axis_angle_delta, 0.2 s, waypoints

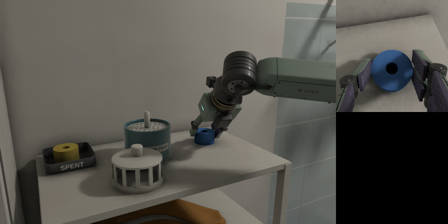R 770 -54 37, 70 -7 -71, -10 -99 0, 55. Camera 113 299 278, 91 -34 -25, -35 -94 -1

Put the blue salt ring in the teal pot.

position: -0.1 0.4 2.7; rotation: 0.00 0.00 1.00 0.5; gripper: 5.0
